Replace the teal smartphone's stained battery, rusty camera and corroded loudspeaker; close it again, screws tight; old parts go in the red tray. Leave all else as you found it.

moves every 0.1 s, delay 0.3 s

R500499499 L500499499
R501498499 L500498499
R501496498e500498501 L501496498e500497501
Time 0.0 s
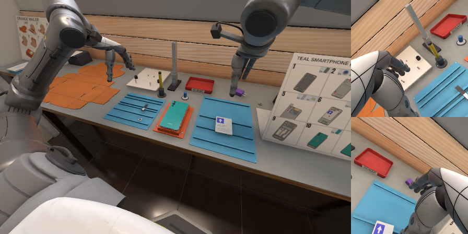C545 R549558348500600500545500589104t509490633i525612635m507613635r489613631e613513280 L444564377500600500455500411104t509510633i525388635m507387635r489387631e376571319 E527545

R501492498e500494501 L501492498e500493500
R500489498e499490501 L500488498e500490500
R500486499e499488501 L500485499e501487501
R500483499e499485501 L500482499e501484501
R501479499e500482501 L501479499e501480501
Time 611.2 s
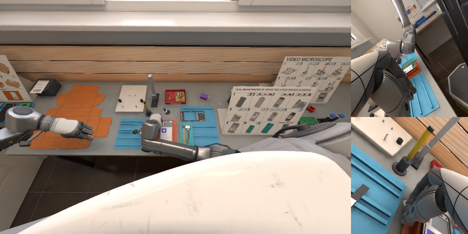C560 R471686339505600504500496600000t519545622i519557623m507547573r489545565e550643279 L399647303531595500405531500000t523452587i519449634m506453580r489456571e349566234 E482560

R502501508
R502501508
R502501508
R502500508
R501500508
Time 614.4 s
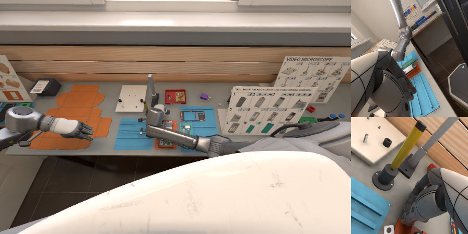C560 R475687357505600504500496600000t519546622i520557623m507547573r489545565e551640288 L399647303531595500405531500000t523452587i519449634m506453580r489456571e349566234 E482560

R502499499t501511496i501489495m500500501
R503500499t502521489i504480487m500501500
R503499498t504531481i507471478m500501498r500500498
R502496498t504531480i507471477m500500497r500501497
R501493499t504530481m500500497
R501489499t504530481m500500497r500501497e502497508
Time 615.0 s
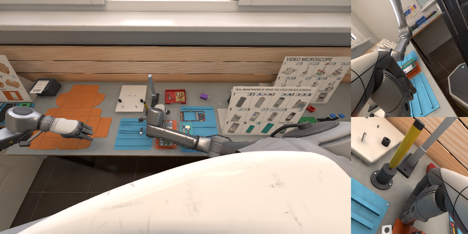C560 R475687356505600503500497600000t519548622i520557623m507548573r489545565e551640288 L399647303531595500405531500000t523452587i519449634m506453580r489456571e349566234 E482560

R501487499t504530481e504496512
R501487500t504530481m500501498e504496512
R501490500t505524485i506475482m500501497r500501497e501496510
R501492500t504519489i505480486
R501495499t503513492i504485490m500501497
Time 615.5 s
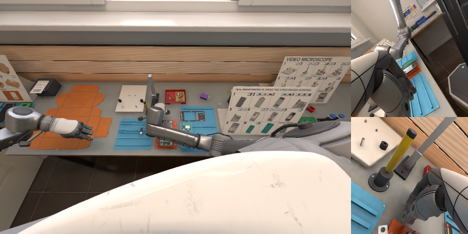C560 R475683356505600504500496600000t519548622i520557623m507548569r489546561e552639290 L399647303531595500405531500000t523452587i519449634m506453580r489456571e349566234 E482560

Rt501507496i502491495m500501497r500501498
Rt500501498i501498498r500501498
Rt500499500i501501500m500500501r500501500
Rt500499500m499499505r500499504
R501498500m499498507r500498505
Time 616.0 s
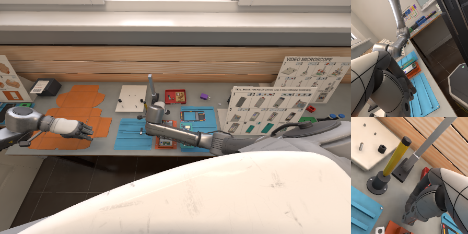C560 R475680356505600504500496600000t519546621i520557623m507550564r489547557e553639292 L399647303531595500405531500000t523452587i519449634m506453580r489456571e349566234 E482560

R501496500m500499506r500498505
R500495498500498500500t502512494i502489493m500499504r500499504
R499494495500494500500t505523487i505479484r500500502
R498494492500489500500t505525484i504477481m500501497r500501498
R496495488500485500500t504518490i502483488m500500497
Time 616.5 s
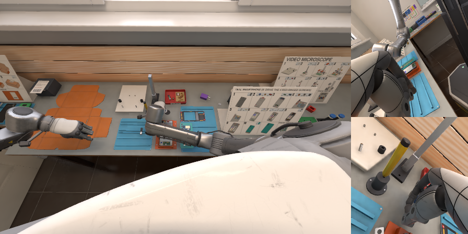C560 R475679356505600504499497600000t519545621i522557622m507548572r489545563e553639292 L399647303531595500405531500000t523452587i519449634m506453580r489456571e349566234 E482560

R494497485500481500500t503513494i504488493m500500497r500501497
R493499483500478501500t498489503i499510504m500499510r500497509e520496508
R493500483500477501500t498492503i500507504m500499511r500497510e521494511
R493501483499477501500
R494503485499479500500t499497501i500503501
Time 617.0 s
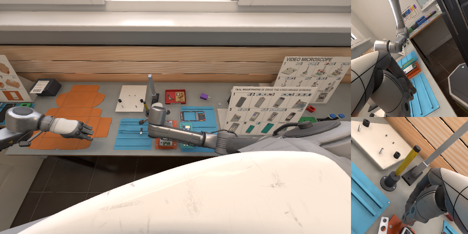C560 R472677350504600505471496596000t519545620i520557621m507547571r489545563e561638294 L399647303531595500405531500000t523452587i519449634m506453580r489456571e349566234 E482560

R495505488500483500500t500499500i500499500
R496508492500488501500t500501500
R498510495499493501500t500497500i500498500
R500509497499497501500t500498500i500497500
R501507499i500496500
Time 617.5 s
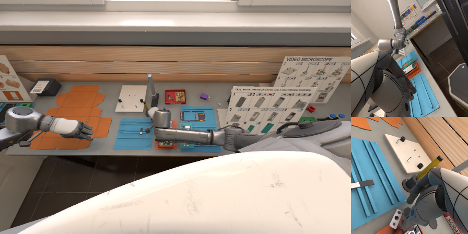C560 R469680343503600507442496582001t518538622i520563624m507547580r489543571e567636298 L399647303531595500405531500000t523452587i519449634m506453580r489456571e349566234 E482560

Rt500499500
R501501500t501504499i500496497
Rt504517493i503485489m500500497r500501497
Rt506528486i506477481m500500496r500500497
R501499499t506527486i506478483r500500497
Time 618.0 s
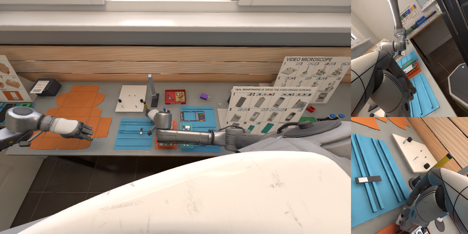C560 R468683343502600506439497579000t517537622i520558624m507547580r489543571e568636297 L399647303531595500405531500000t523452587i519449634m506453580r489456571e349566234 E482560

R501499499500501500500t504519491i504484488m500500497r500500497
R502500500500503500500t503513495i503489493m500500497r500500497
R502501502500506500500t501507497i502494496m500500497r500500497
R502503503500510500500t500501499i501500499m500500497r500501497
R502504503501510500500t499495501i500505502m500500497r500501497
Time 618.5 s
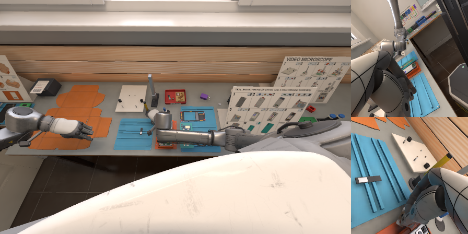C560 R468684343502600506440497580000t519544619i520554620m507547575r489544566e568636297 L399647303531595500405531500000t523452587i519449634m506453580r489456571e349566234 E482560

R502505501501508500500t499493502i498507503m500500497r500501497
R501504501500505500500m500501498r500501498
Rt501508497i501491495m500501500r500501501
R501501500t504522490i504478486
Rt506528486i505474481m500501500r500501500
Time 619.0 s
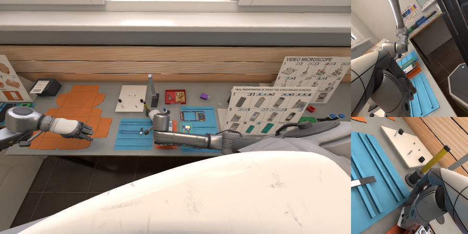C560 R469686344503600506452496588000t518538621i521560622m507547570r489545562e565638293 L399647303531595500405531500000t523452587i519449634m506453580r489456571e349566234 E482560

Rt504521490i504482487m500501497r500501497
Rt503515493i504487491
Rt502509496i503492494m500500497r500501497
Rt501503499i502497498m500501497r500501498
Rt500497501i501503501r500501498
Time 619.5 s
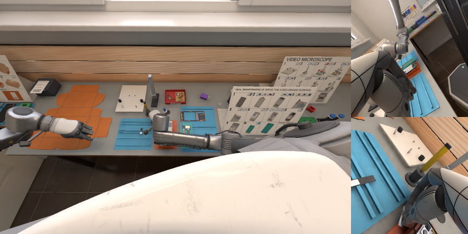C560 R469686344503600505453497588000t519544619i520554619m507549568r489547561e564638293 L399647303531595500405531500000t523452587i519449634m506453580r489456571e349566234 E482560

R501500500t499492503i500508504m500501497r500501498
R501501500m500499502r500499501
Rt500501500i500499500m500498505r500498504
R501501499t503515494i503483490m500498506r500498505
Rt505526487i505474481r500499503
